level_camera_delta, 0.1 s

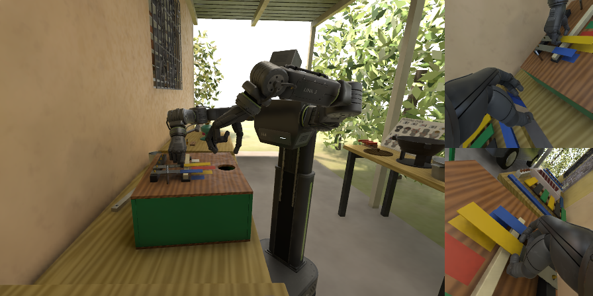R -147 277 774, 4 100 0, 12 0 -99, 14, tips 14 20 91, 14 57 92, 5 37 56, -8 34 50, -18 34 45. L 11 144 542, 0 100 1, 99 0 -15, 41, tips 13 -12 104, 20 -66 105, 6 -65 105, -8 -34 55, -18 -32 50. Base. Camera 1318, 0 25 97, 100 -2 0

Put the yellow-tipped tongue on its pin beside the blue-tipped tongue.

R499500500500500500486t501502499i501496499m500500501r500500500l500499500 L500500500500500500501t500500500i500500500m499500501l500500500 B500500500
